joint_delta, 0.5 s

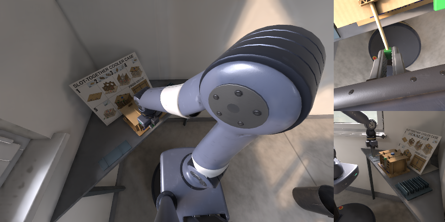R joints -44 15 114 0 52 0, 279 212 932, 0 -1 -100, 69 -72 0, 13. Torso joints 474. Base. Camera 10 151 1486, 54 -3 -84, -5 -100 0

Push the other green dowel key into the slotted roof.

R500551432500516500487 B500500500
